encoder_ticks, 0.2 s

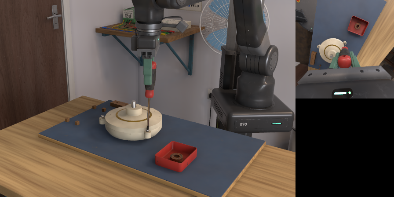R joints 42 42 52 0 87 59, 466 -452 218, -1 0 -100, 98 -19 -1, 31. Torso joints 430. Camera 1434 -517 529, -93 6 -36, 6 100 1
2524,2521,2641,2045,3034,2718,31,430

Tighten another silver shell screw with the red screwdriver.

2523,2520,2649,2043,3023,3049,22,430
